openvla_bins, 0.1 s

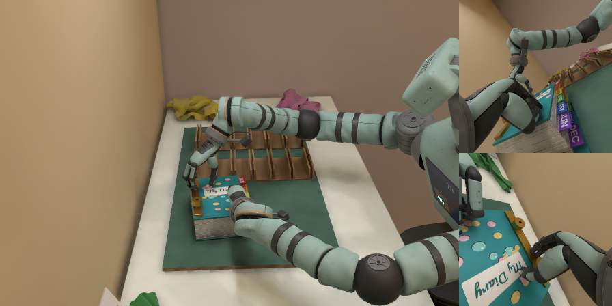R -69 80 1448, 2 90 44, -88 23 -41, 32, tips 17 18 104, 20 62 105, 5 63 105. L 20 131 1373, -3 42 91, 37 85 -38, 0, tips 18 -37 68, 14 -43 105, 5 -36 62. Base. Camera 800, -3 -90 -44

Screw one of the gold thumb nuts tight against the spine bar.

123 127 130 128 115 122 99 126 127 128 128 128 128 128 128 128 128 128 128 128 128 128 0 128 128 128 128 128 128 128 128 128 128 128 128
